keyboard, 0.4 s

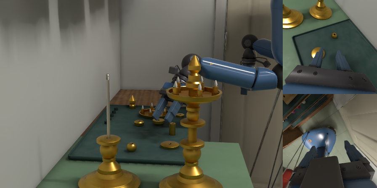R 495 388 1793, 0 100 0, 49 0 87, 94. L 69 356 1231, -48 70 -52, -73 0 68, 42. Base. Camera 1230, 0 22 98, 100 0 0

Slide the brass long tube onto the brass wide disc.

L> d32 f17 w63 e4
